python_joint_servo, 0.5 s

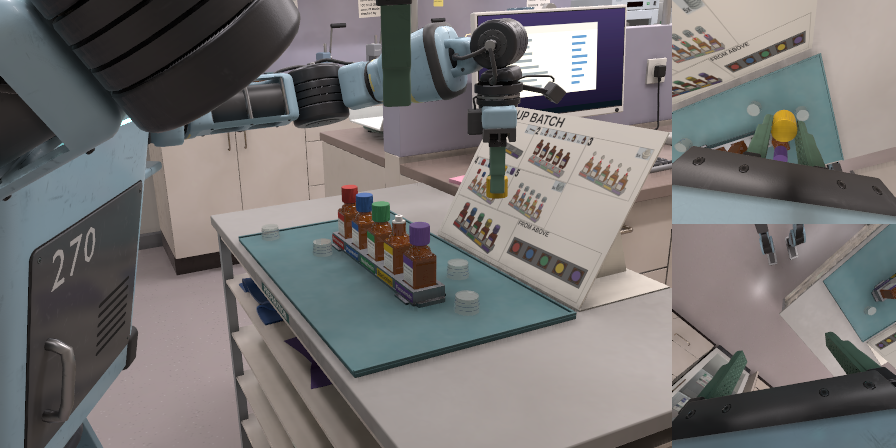R joints 126 18 -73 84 -69 115 -106, 425 -75 400, 0 0 -100, 0 100 0, 110. L joints 99 41 -69 68 -100 105 19, 578 353 198, 1 0 -100, -10 -99 0, 31. Torso joints 494. Base. Camera 425 -631 457, -10 95 -31, 100 9 -5
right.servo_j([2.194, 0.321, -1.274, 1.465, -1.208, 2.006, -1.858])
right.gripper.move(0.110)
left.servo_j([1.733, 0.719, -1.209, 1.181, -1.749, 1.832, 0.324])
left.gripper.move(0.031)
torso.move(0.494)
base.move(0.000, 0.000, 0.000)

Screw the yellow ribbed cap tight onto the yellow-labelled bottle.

right.servo_j([2.200, 0.320, -1.271, 1.464, -1.207, 2.009, -1.856])
left.servo_j([1.808, 0.895, -1.305, 1.422, -1.610, 1.832, 1.372])
left.gripper.move(0.020)
torso.move(0.493)
